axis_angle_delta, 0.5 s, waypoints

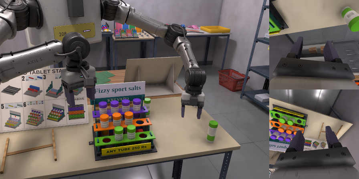R 433 -200 360, 0 0 -100, -7 -100 0, 60. L 577 263 171, 10 -14 -99, 81 59 0, 59. Base. Camera 1012 -526 695, -65 64 -42, 70 72 2

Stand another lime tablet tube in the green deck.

right position: 0.0 0.0 0.0
left position: 6.7 10.7 -2.6; rotation: 0.01 -0.01 1.00 20.0
base: 0.0 0.0 0.0
